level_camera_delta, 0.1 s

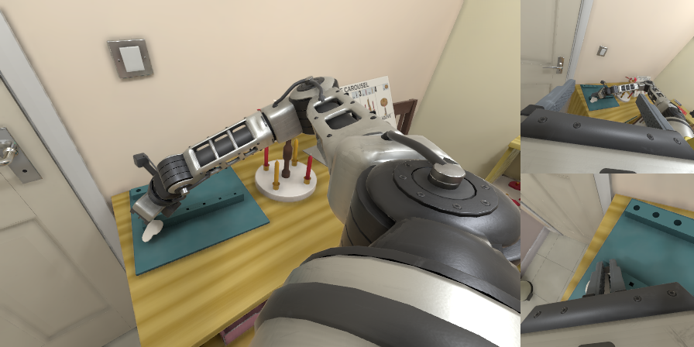R -282 422 401, -60 77 24, 37 0 93, 11. L -346 -13 -64, 9 17 98, 98 -20 -5, 110. Base. Head -58 37. Camera 487, 0 60 80, 100 0 0

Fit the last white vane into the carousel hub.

R500492500500500500489 L500500500 B500500500
